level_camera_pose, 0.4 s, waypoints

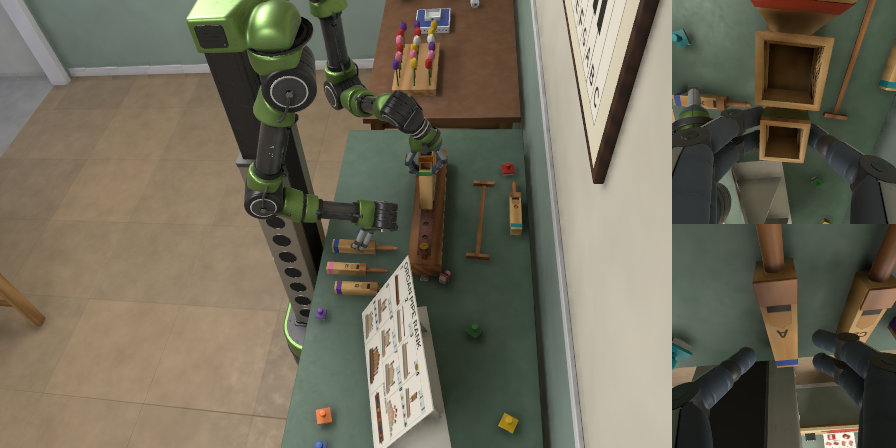R -134 1414 1141, -47 88 8, -17 0 -99, 50, tips 0 -34 145, 12 33 146, -12 33 146. L 90 1193 1191, -2 100 1, 99 2 -16, 29, tips 0 23 144, 12 -23 146, -12 -23 145. Base. Camera 1481, -11 76 64, 99 14 0
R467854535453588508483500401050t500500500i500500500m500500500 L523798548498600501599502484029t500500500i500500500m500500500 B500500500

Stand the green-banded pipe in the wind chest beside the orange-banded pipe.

L523802548498600500599502484014t500472489i500525490m500525489
